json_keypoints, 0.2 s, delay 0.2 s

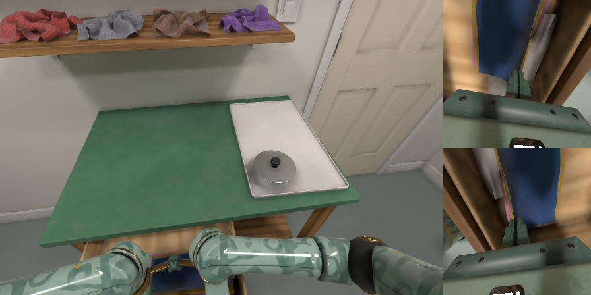R 281 -15 748, -1 0 -100, 100 0 -1, 4. L 283 152 746, 1 -1 -100, -100 -1 -1, 2. Base. Head -8 45. Camera 148 -11 1373, 70 -10 -71, -14 -99 0
{"right": {"points": [282.6, -15.1, 867.8, 268.9, -14.7, 747.9, 293.2, -14.7, 747.6]}, "left": {"points": [282.2, 152.9, 865.7, 272.3, 151.9, 745.6, 294.2, 152.1, 745.8]}, "base": [0.0, 0.0, 0.000], "head": [-0.140, 0.784]}

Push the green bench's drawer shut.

{"right": {"points": [275.1, -15.4, 867.7, 254.8, -15.2, 748.0, 291.7, -15.2, 747.5]}, "left": {"points": [274.6, 153.4, 865.7, 259.4, 152.2, 745.5, 292.0, 152.6, 745.8]}}
